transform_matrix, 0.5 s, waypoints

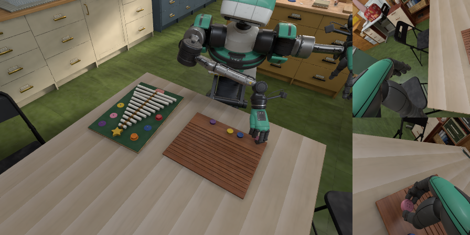R 546 150 59, -1 1 -100, 96 28 0, 21, tips 16 29 124, 24 66 125, 6 65 125, -9 40 60, -21 39 54. L 454 367 318, 0 0 -100, -98 -18 0, 96, tips 15 12 123, 21 -106 124, 4 -106 125, -13 -107 122, -28 -104 102. Base. Camera 1214 -52 760, -69 -17 -70, -26 97 2
right matrix: -0.280 0.960 -0.007 0.546 0.960 0.280 0.013 0.150 0.014 -0.003 -1.000 0.059; gripper: 0.021; thumb: 0.016 0.029 0.124; index: 0.024 0.066 0.125; middle: 0.006 0.065 0.125; ring: -0.009 0.040 0.060; little: -0.021 0.039 0.054
left matrix: 0.184 -0.983 0.001 0.454 -0.983 -0.184 -0.003 0.367 0.004 -0.001 -1.000 0.318; gripper: 0.096; thumb: 0.015 0.012 0.123; index: 0.021 -0.106 0.124; middle: 0.004 -0.106 0.125; ring: -0.013 -0.107 0.122; little: -0.028 -0.104 0.102
base: 0.000 0.000 0.000

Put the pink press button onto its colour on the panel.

right matrix: -0.194 0.981 -0.006 0.546 0.981 0.194 0.006 0.032 0.007 -0.004 -1.000 0.079; gripper: 0.006; thumb: 0.018 0.056 0.114; index: 0.022 0.052 0.121; middle: 0.006 0.051 0.120; ring: -0.010 0.041 0.057; little: -0.021 0.040 0.052
left matrix: 0.185 -0.983 0.001 0.454 -0.983 -0.185 -0.002 0.366 0.003 -0.001 -1.000 0.318
